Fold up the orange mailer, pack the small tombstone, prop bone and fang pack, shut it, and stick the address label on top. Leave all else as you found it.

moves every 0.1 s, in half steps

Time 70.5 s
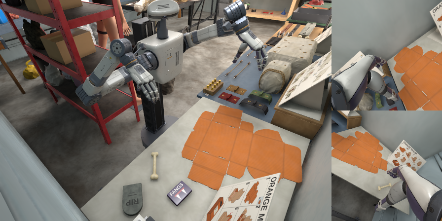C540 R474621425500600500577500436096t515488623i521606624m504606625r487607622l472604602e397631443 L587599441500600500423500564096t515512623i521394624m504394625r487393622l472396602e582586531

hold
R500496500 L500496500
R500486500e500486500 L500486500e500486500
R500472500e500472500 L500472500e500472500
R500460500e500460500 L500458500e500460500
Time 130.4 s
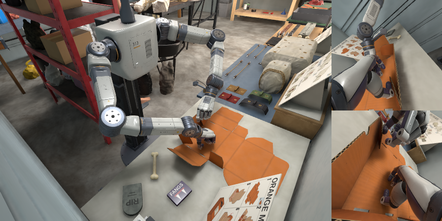C540 R544695407515598484579498561014t516526603i518568604m507544573r491541565l479539558e444622380 L540679439490597479547523585026t516482606i516424608m506456574r490460566l479461559e574609542

L476520503495504505500e493522506
Lt501501500e496508503
hold
hold
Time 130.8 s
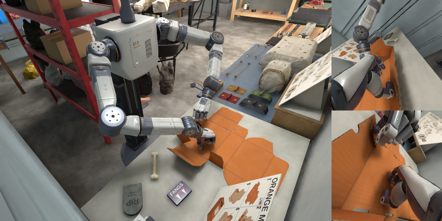C540 R544695407515598484579498561015t516526603i518568604m507544573r491541565l479539558e444622380 L535682439486596476548528583027t516482606i516424608m506456574r490460566l479461559e573612543

hold
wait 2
Lt501501501
hold
L507506494
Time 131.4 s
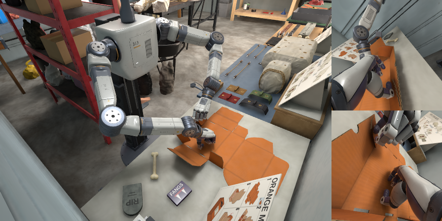C540 R544695407515598484579498561015t516526603i518568604m507544573r491541565l479539558e444622380 L535682440486596476548528583027t516482607i516424608m506456574r490460566l479461559e573612543

Lt501502500
hold
Lt500501500
hold
hold
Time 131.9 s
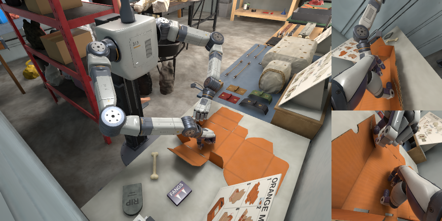C540 R544695407515598484579498561015t516526603i518568604m507544573r491541565l479539558e444622380 L535683439486596476548528583028t516483607i516424608m506456574r490460566l479461559e573612543

L517462494t499506503i499496503
L537424492t499506504
L567420488500494500500t499505503
L589452486500490502500t500500501
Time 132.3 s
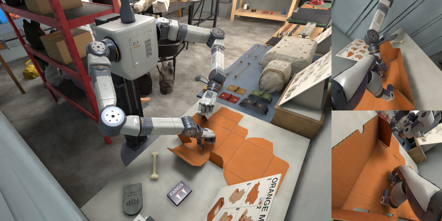C540 R544695407515598484579498561014t516526603i518568604m507544573r491541565l479539558e444622380 L542671439487596476547528584035t515488610i515420610m506456574r490460566l479461559e574607545

L608482479500486502500t500498499e500500508
L614502478498484502500e498510498
L620508477498482500500e497514495
L618510477498482500500e497518484
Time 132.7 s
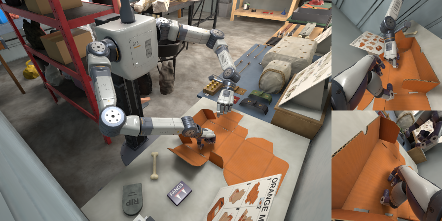C540 R544695407515598484579498561015t516526603i518568604m507544573r491541565l479539558e444622380 L566669435489596473537529588033t515486609i515420610m506456574r490460566l479461559e573609546

L618510477498484500500e497516476
L620512477498484500500
L618512477500482500500
L614516478500482500500
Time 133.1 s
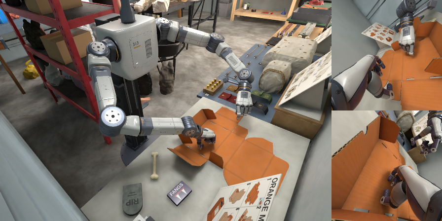C540 R544695407515598484579498561015t516526603i518568604m507544573r491541565l479539558e444622380 L589670431492595471526530592033t515486609i515420610m506456574r490460566l479461559e573612540

L596536482500486500500
L572560485498490500500
L539578490500494500500
L517584494e479538466
